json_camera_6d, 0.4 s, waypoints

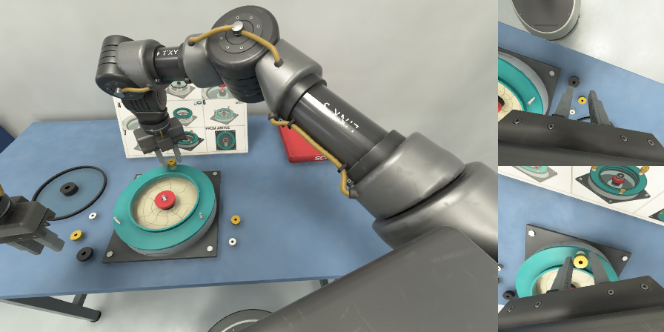R -225 -15 609, 0 67 74, 85 -40 36, 31. L -406 161 423, 0 67 75, -99 13 -11, 28. Base. Camera 526, 0 -67 -74
{"right": {"position": [-0.225, -0.015, 0.609], "rotation": [-0.534, -0.629, 0.565, 0.845, -0.398, 0.356], "gripper": 0.031}, "left": {"position": [-0.406, 0.161, 0.423], "rotation": [0.168, 0.735, -0.657, -0.986, 0.127, -0.110], "gripper": 0.028}, "base": [0.000, 0.000, 0.000]}

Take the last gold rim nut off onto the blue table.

{"right": {"position": [-0.225, -0.015, 0.609], "rotation": [-0.534, -0.629, 0.565, 0.845, -0.398, 0.356], "gripper": 0.000}, "left": {"position": [-0.406, 0.161, 0.423], "rotation": [0.168, 0.735, -0.657, -0.986, 0.127, -0.110], "gripper": 0.028}, "base": [0.000, 0.000, 0.000]}
